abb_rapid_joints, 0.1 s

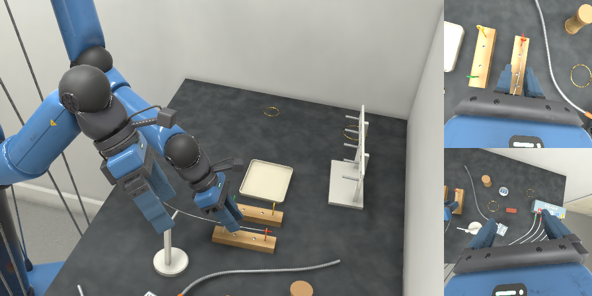R joints 5 11 131 0 -107 150, 537 -256 375, 57 -5 -82, 34 -90 29, 94. L joints -25 11 71 -22 -52 -141, 581 55 63, 57 5 -82, 10 -100 0, 28. Torso joints 816. Base. Camera 797 -855 1006, -22 76 -61, 95 31 5
T_ROB_R: MoveAbsJ [5.0,11.2,130.5,0.0,-106.9,149.8], vmax, fine, tool0;
T_ROB_R: g_MoveTo 94.0;
T_ROB_L: MoveAbsJ [-24.8,10.6,70.7,-21.5,-52.0,-140.7], vmax, fine, tool0;
T_ROB_L: g_MoveTo 28.0;
Set_torso [816.4];
Set_base [0.0,0.0,0.0];

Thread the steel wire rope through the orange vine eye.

T_ROB_R: MoveAbsJ [5.0,11.2,130.4,0.0,-106.8,149.8], vmax, fine, tool0;
T_ROB_L: MoveAbsJ [-25.1,10.2,71.0,-21.6,-52.0,-140.4], vmax, fine, tool0;
Set_base [-0.1,0.0,0.0];
